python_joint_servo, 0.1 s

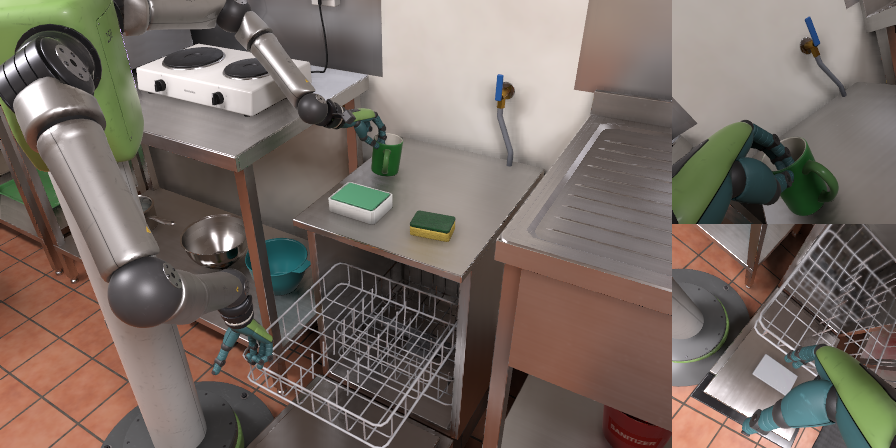R joints 28 49 -95 100 28 -48 30, 228 -229 436, -37 -36 -86, 60 61 -51, 91, tips 37 6 126, 24 111 122, 6 113 125, -10 41 80, -25 41 78. L joints 75 38 -116 90 10 -67 129, 647 249 671, 39 3 -92, -79 -51 -35, 0, tips 15 -45 123, 23 -60 125, 10 -58 124, -10 -42 56, -22 -42 51. Camera 346 -1115 1361, 11 82 -56, 98 -17 -7
right.servo_j([0.494, 0.853, -1.652, 1.738, 0.488, -0.838, 0.530])
right.gripper.move(0.091)
right.move_thumb(0.037, 0.006, 0.126)
right.move_index(0.024, 0.111, 0.122)
right.move_middle(0.006, 0.113, 0.125)
right.move_ring(-0.010, 0.041, 0.080)
right.move_little(-0.025, 0.041, 0.078)
left.servo_j([1.313, 0.657, -2.022, 1.562, 0.171, -1.161, 2.254])
left.gripper.move(0.000)
left.move_thumb(0.015, -0.045, 0.123)
left.move_index(0.023, -0.060, 0.125)
left.move_middle(0.010, -0.058, 0.124)
left.move_ring(-0.010, -0.042, 0.056)
left.move_little(-0.022, -0.042, 0.051)

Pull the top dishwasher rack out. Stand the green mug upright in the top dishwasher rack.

right.gripper.move(0.096)
right.move_thumb(0.019, -0.013, 0.123)
right.move_index(0.023, 0.106, 0.124)
right.move_middle(0.006, 0.106, 0.125)
right.move_ring(-0.010, 0.039, 0.070)
right.move_little(-0.020, 0.039, 0.063)
left.servo_j([1.314, 0.658, -2.022, 1.565, 0.168, -1.165, 2.254])
left.move_thumb(0.018, -0.073, 0.107)
left.move_index(0.021, -0.044, 0.118)
left.move_middle(0.005, -0.042, 0.115)
left.move_ring(-0.011, -0.042, 0.056)
